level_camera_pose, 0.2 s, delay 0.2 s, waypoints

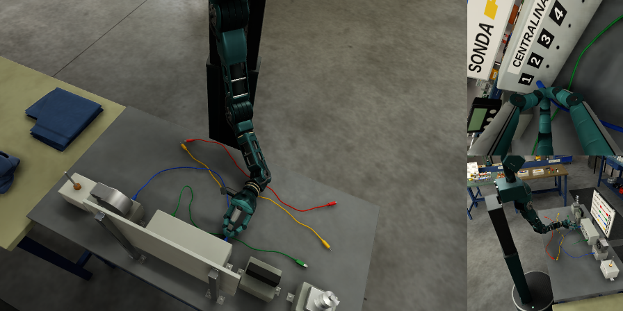R 30 983 326, -46 42 -79, 20 91 36, 0, tips 0 -4 153, 7 4 153, -6 4 153. Base. Camera 1032, 4 83 55, 100 -5 0
R507746332454542421520591536000t500500500i500500500m500500500 B500500500

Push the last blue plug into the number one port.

R507746332455542421520591537000t500490498i504502497m496502497
